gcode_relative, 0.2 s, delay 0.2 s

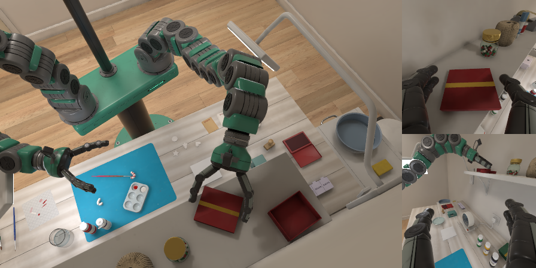R 532 -243 1171, 68 73 -7, 74 -67 13, 126, tips 0 -75 146, 12 74 147, -12 74 147. L 863 -50 1269, 51 -74 -44, -84 -53 -10, 114, tips 0 66 145, 12 -65 147, -12 -65 147. Camera 972 -145 1938, -38 24 -89, 61 79 -5

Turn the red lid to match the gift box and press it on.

T1 G91 G1 X0.0 Y-0.1 Z0.0
T2 G91 G1 X0.0 Y-0.3 Z-5.2 A0.0 B0.0 C0.0 S115.6
